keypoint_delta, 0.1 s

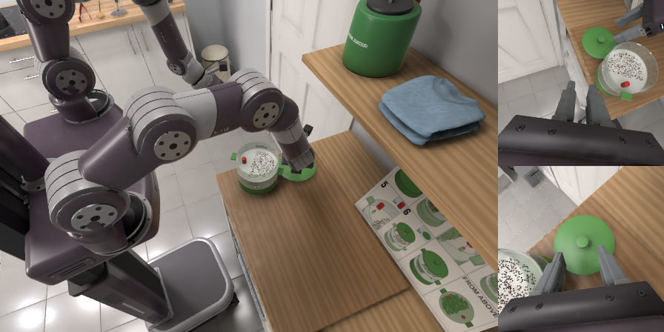R 126 736 571, 10 82 56, 98 1 -20, 52. L -90 621 711, 61 79 -9, -15 0 -99, 21. Base. Camera 838, -4 80 60, 100 5 0

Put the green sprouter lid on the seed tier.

R499504500502500499502499499 L491498518506496502504496502 B500500500
